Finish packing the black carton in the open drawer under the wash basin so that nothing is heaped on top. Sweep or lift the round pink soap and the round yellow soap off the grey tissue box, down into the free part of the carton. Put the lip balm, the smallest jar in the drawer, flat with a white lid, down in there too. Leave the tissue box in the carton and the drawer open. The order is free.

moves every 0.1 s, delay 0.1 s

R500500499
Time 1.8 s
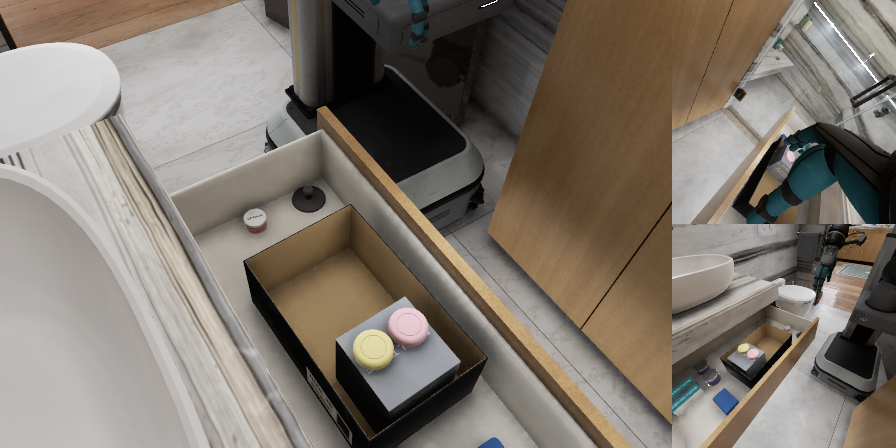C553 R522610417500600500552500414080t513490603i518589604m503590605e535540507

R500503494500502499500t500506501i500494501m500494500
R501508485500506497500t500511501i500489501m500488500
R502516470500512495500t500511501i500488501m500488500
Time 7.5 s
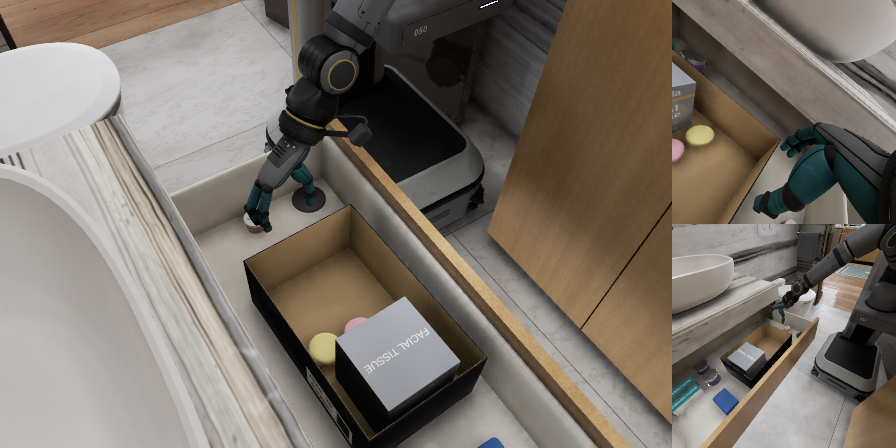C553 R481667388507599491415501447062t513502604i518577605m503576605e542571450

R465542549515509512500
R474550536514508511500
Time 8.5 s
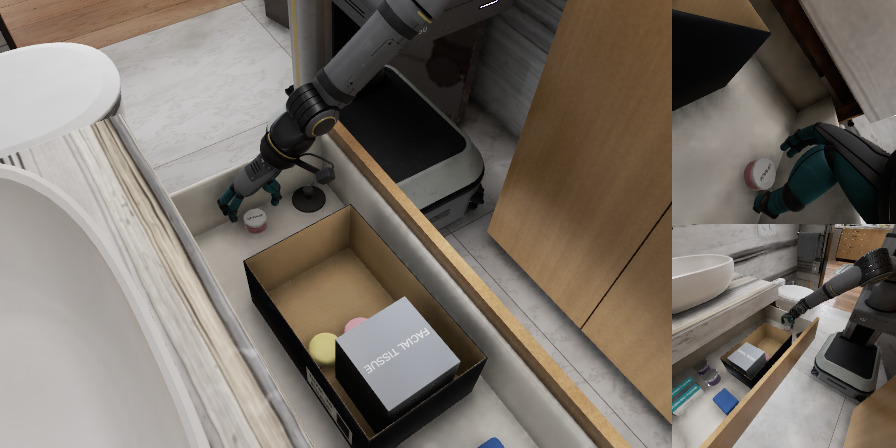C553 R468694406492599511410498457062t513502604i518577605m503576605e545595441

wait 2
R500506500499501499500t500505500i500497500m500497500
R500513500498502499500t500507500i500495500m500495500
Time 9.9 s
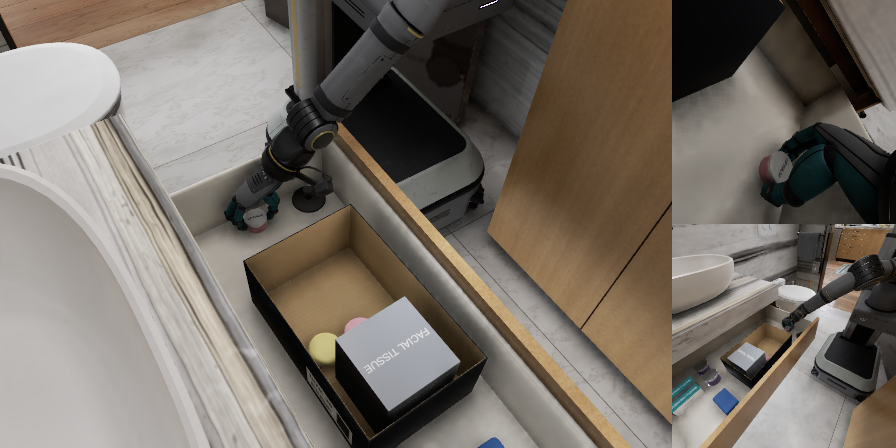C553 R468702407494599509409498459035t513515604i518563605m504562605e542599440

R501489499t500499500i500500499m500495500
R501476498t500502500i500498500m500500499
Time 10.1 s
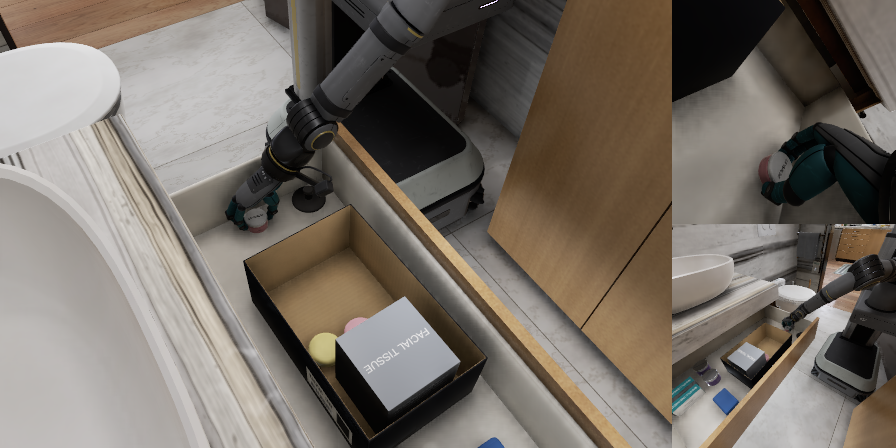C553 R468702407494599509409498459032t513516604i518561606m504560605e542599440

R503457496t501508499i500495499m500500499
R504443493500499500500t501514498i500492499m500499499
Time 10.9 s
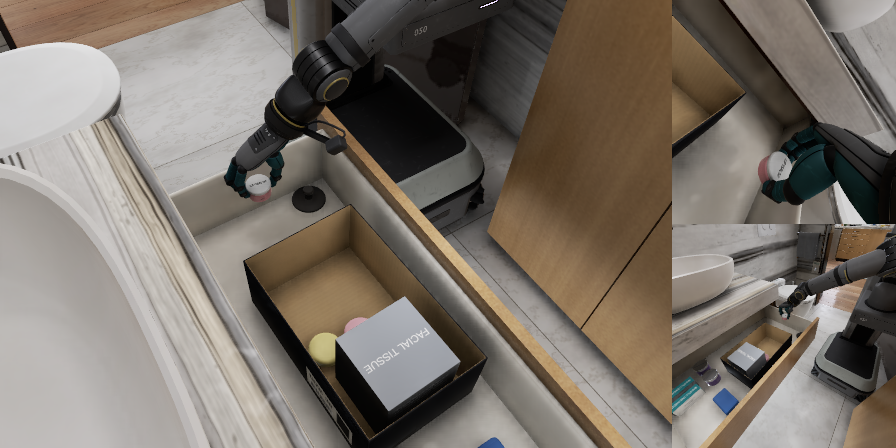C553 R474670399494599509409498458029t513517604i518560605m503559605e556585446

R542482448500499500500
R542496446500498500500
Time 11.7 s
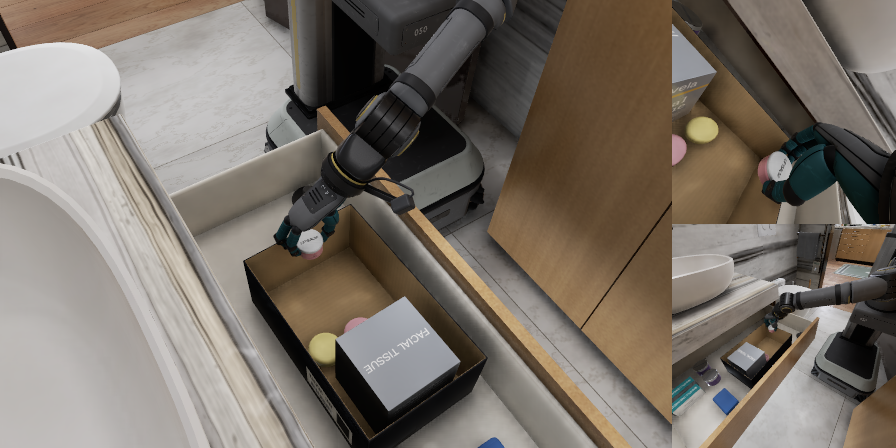C553 R493673372493599510411498454029t513517604i518560605m503559605e559603444

R491560501
R492551502e484535500
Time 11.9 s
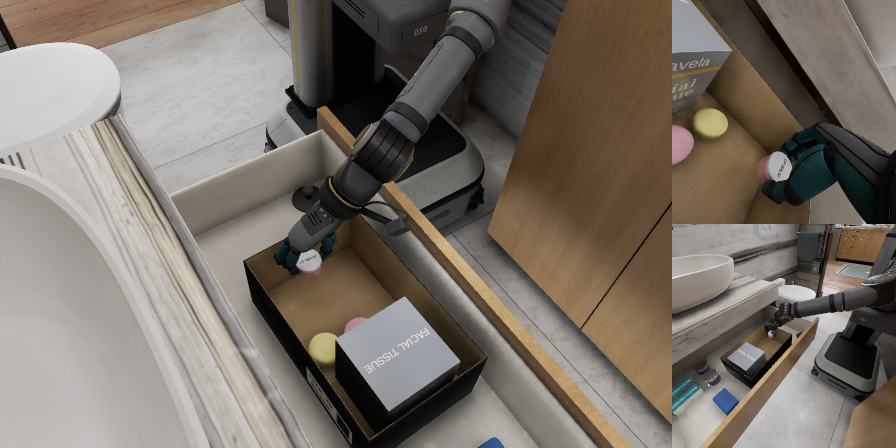C553 R492684371493599509411498454029t513517604i518560605m503559605e556610443

R494538502
R496527501
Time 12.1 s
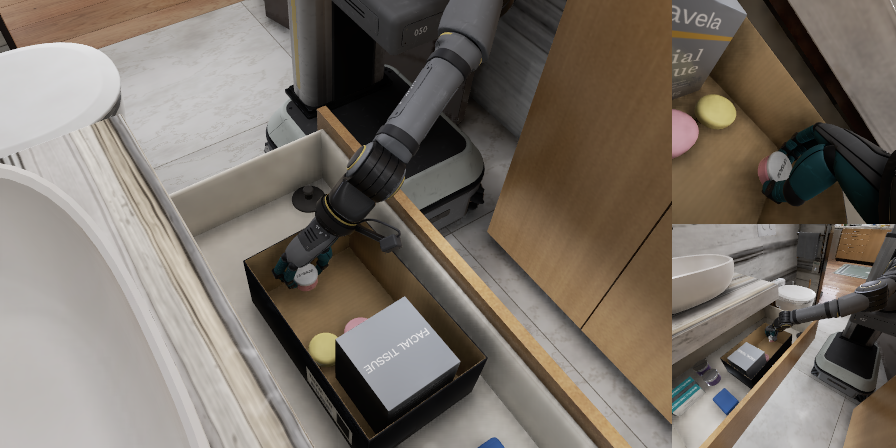C553 R490693371493599509411498454029t513517604i518560605m503559605e553615443

R498516501
hold
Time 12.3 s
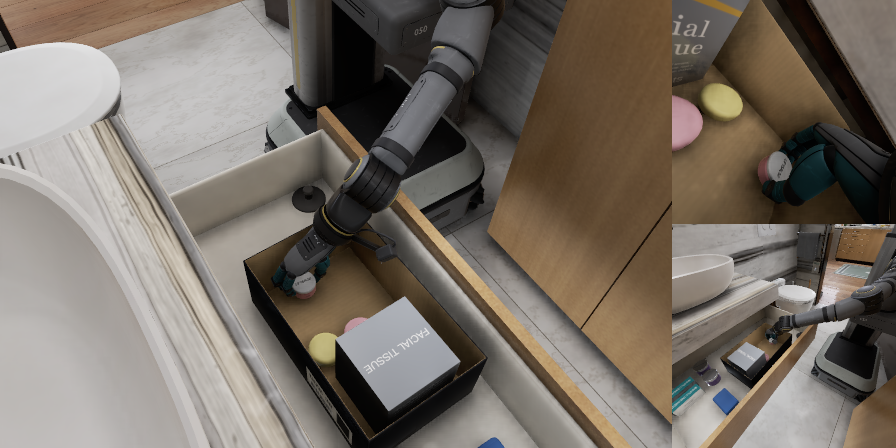C553 R489699372493599509411498454029t513517604i518560605m503559605e551619443

R500502500
hold
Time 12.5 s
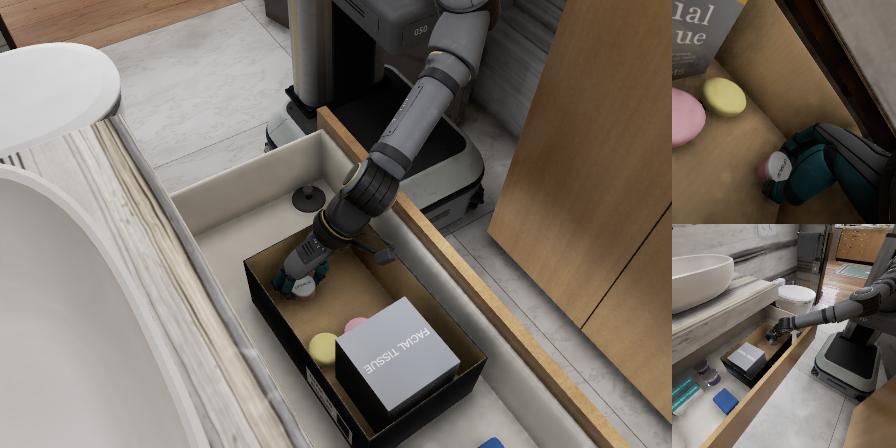C553 R489701372493599509411498454029t513517604i518560605m503559605e551621443

hold
hold
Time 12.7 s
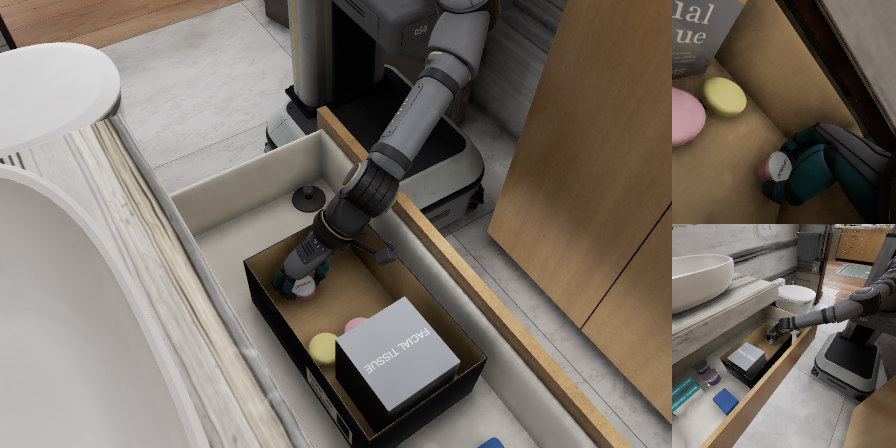C553 R489701372493599508411498454029t513517604i518560605m503559605e551621443

R500500500t500506499i500495499m500499500
R500501500t501500500i500499500m500499500
Rt500499500i500501500m500501500
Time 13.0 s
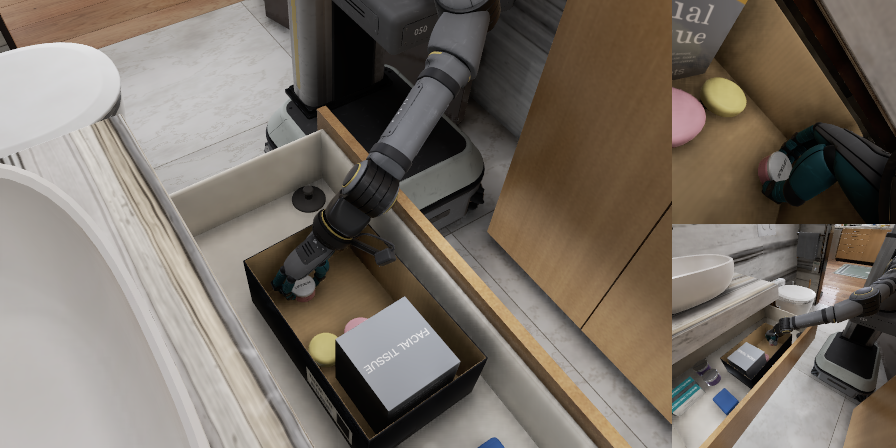C553 R489701372493599508411498454030t513517604i518560605m503559605e551621443

Rt500499500i500502500m500502500
R500499500t500498500i500503500m500503500
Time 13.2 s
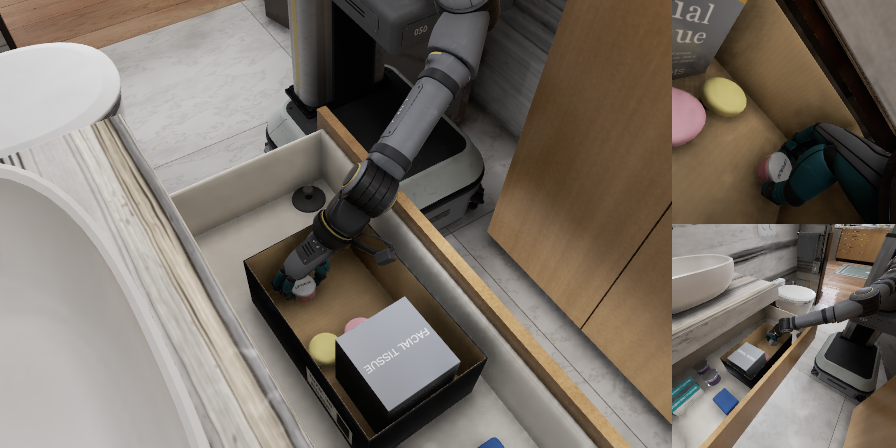C553 R489701372493599508411498454032t513515604i518560605m503559605e551621443

R500496500t500498500i500503500m500503500
R502488499t500491500i500509500m500509500
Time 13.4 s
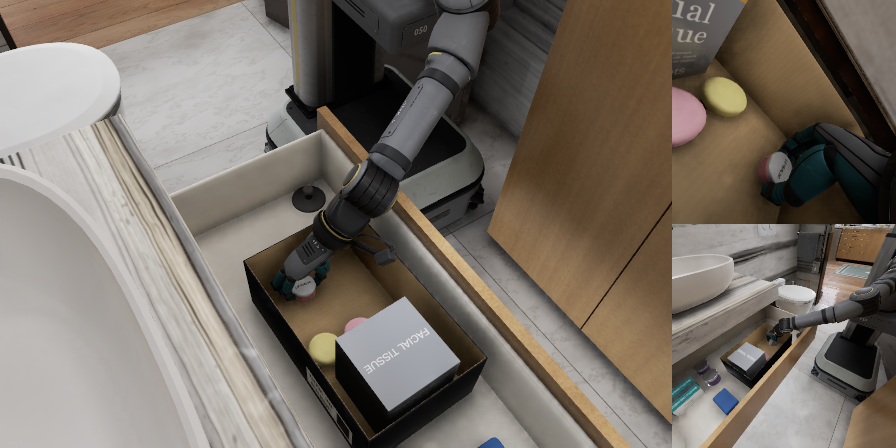C553 R489701372493599508411498454034t513515604i518562605m503561605e550621443

R504478498t500487500i500513500m500514500
R506462498t500483500i500517500m500518500
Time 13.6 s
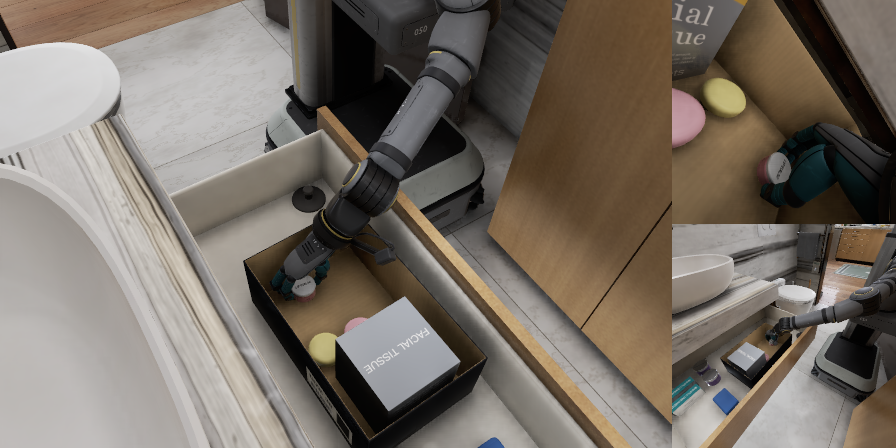C553 R489700372493599508411498454039t512513604i518565605m503563605e551620443

R507449498t500486500i500515500m500517500
R507439500t500490500m500512500
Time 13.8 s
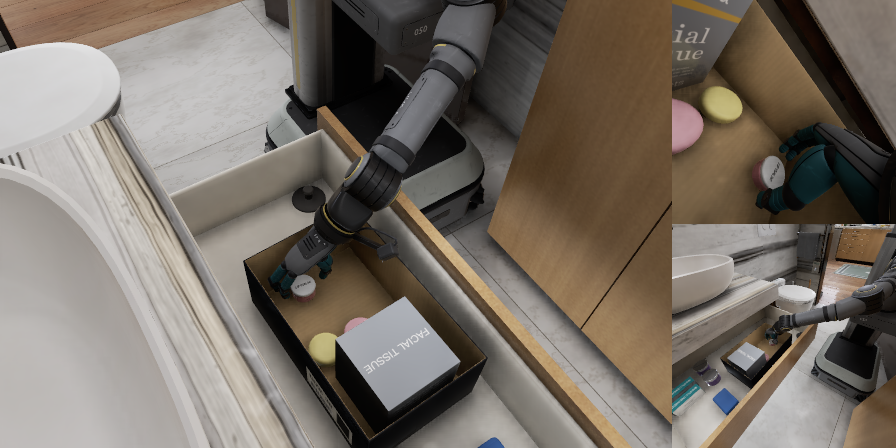C553 R490695371493599508411498454058t512503605i518575606m503574605e553617443

R507435501i500505500
R505433504e518461507
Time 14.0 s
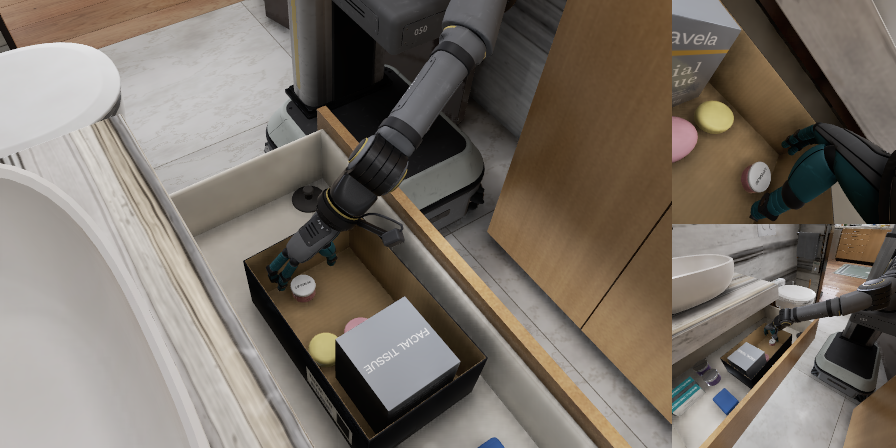C553 R492683371493599508411498454078t512494604i518584606m503584605e557607444

R503433507
R501433510
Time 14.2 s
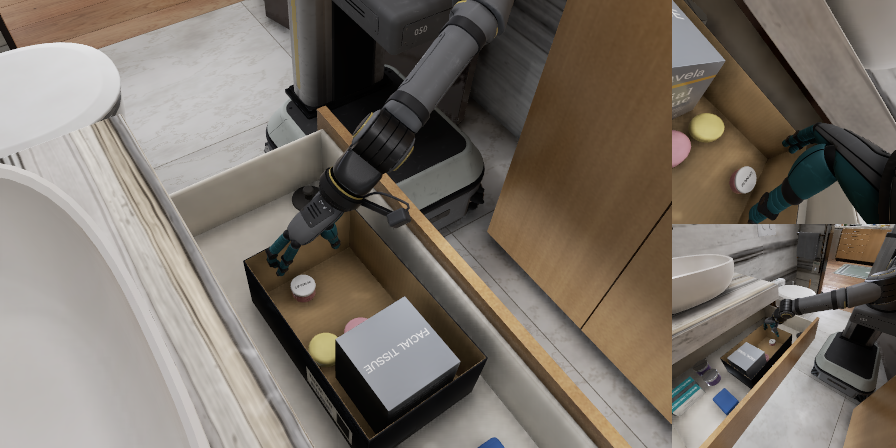C553 R492675371493599508412498453080t512493604i518586605m503585605e559603444

R500434512
R499438514
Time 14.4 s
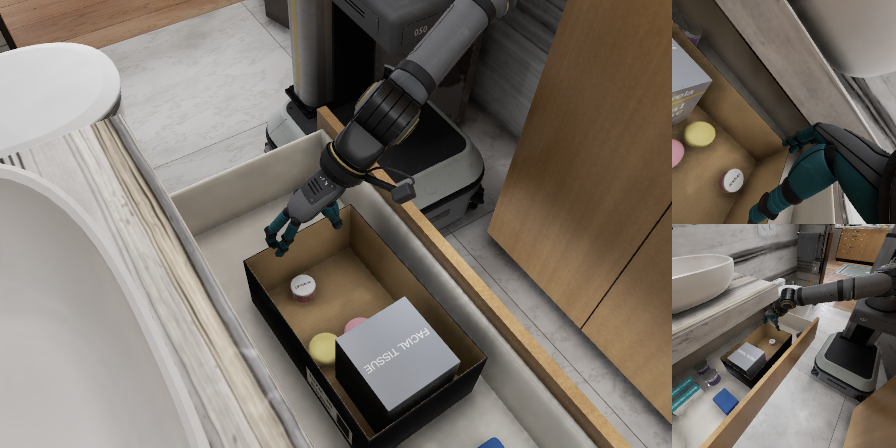C553 R493664373493599508412498453080t512493604i518586605m503586605e561597446

R497443515
R497455513
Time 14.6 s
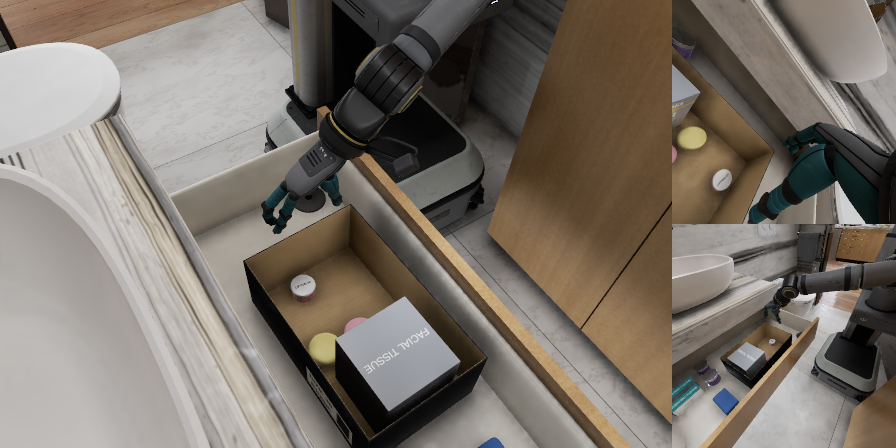C553 R493654375493599508412498453080t512493604i518585606m503586605e563591448

R497467510
R498482506
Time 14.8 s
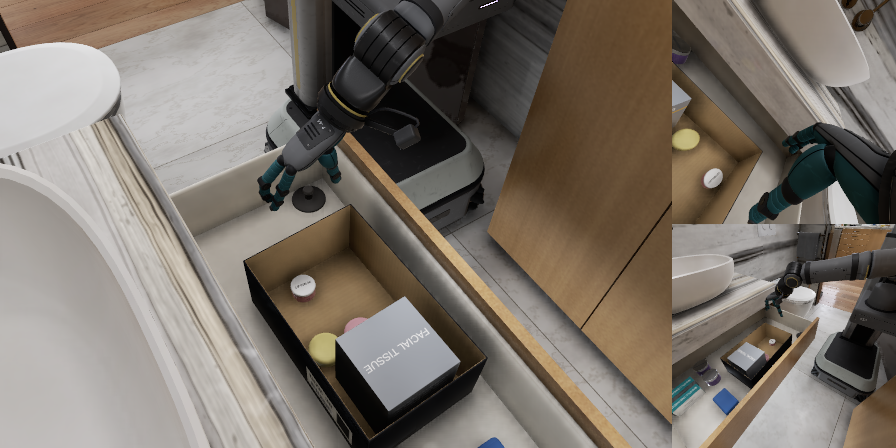C553 R492645377493599508412498453080t512493604i518585606m503586605e564585450

hold
R500497501
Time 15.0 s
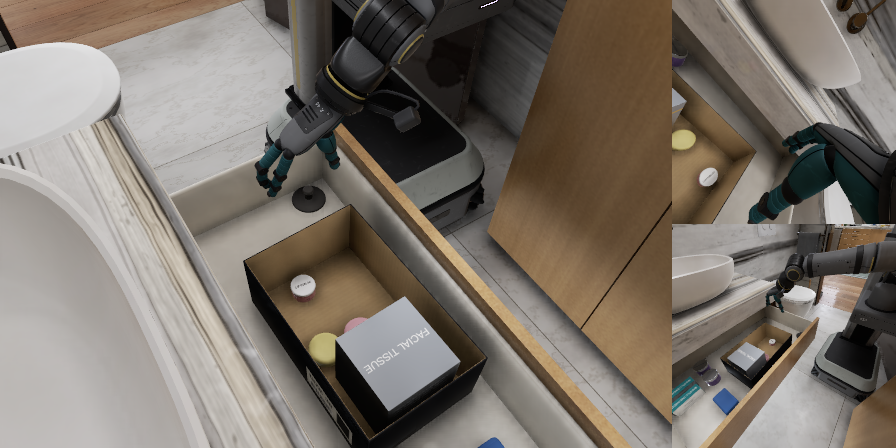C553 R492641379493599508411498454080t512493604i518585606m503586605e564583451

R500499500
hold
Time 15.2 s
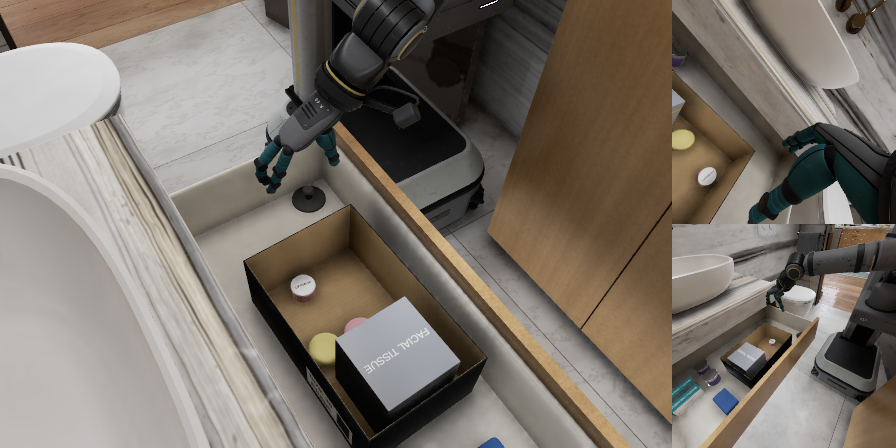C553 R492641379493599508411498454080t512493604i518585606m503586605e564583451

hold
hold
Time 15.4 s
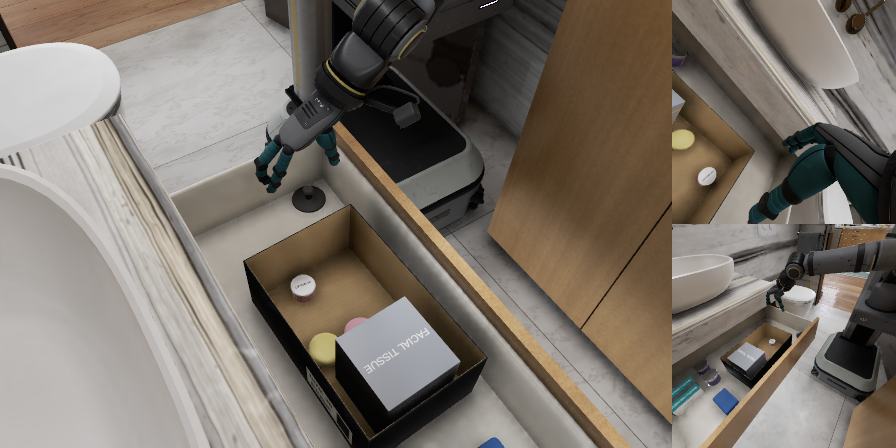C553 R492640379493599508411498454080t512493604i518585606m503586605e564583451

hold
hold
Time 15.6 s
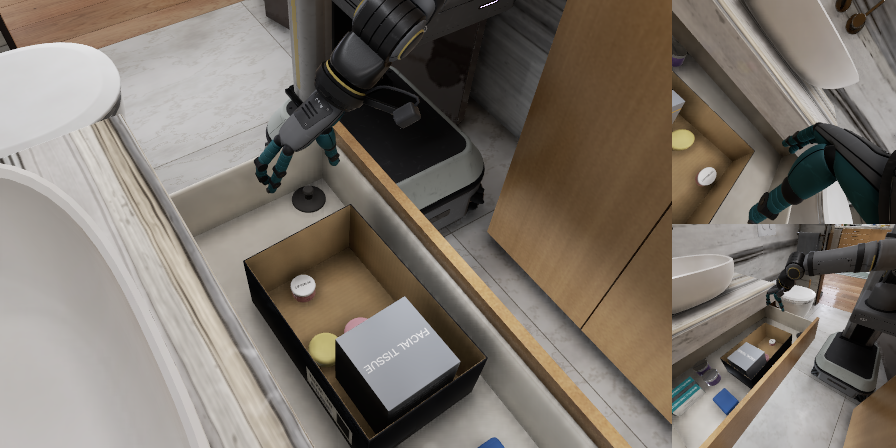C553 R492640379493599508411498454080t512493604i518585606m503586605e564583451

hold
hold
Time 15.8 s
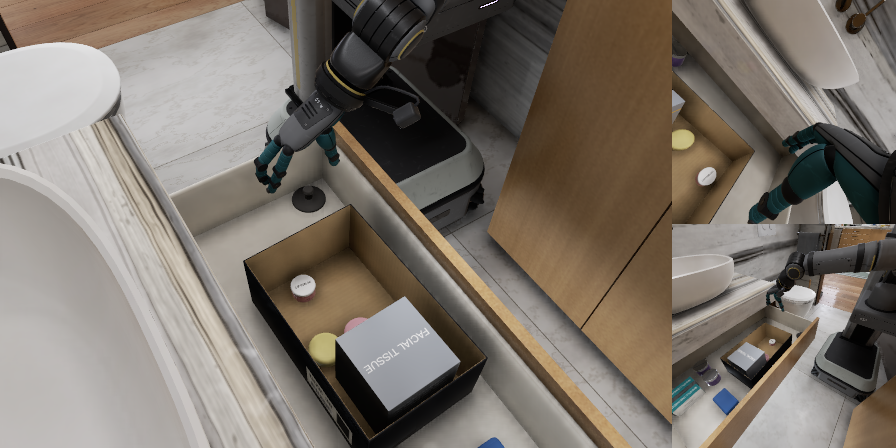C553 R492640379493599508411498454080t512493604i518585606m503586605e564583451

hold
hold
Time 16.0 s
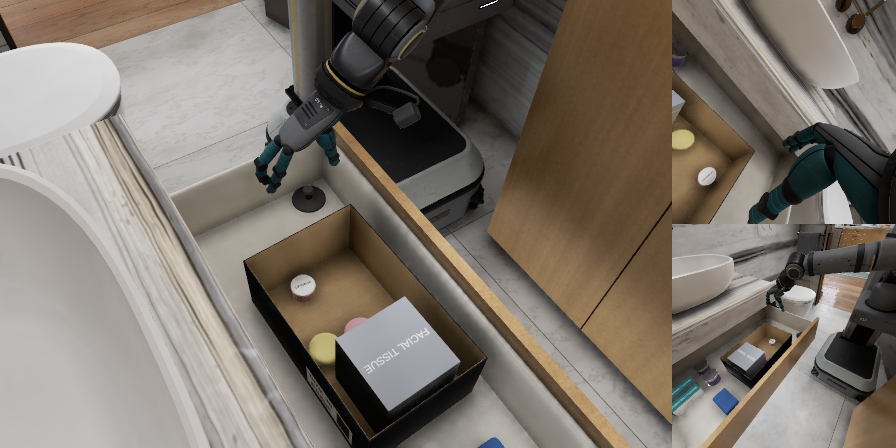C553 R492640379493599508411498454080t512493604i518585606m503586605e564583451

done
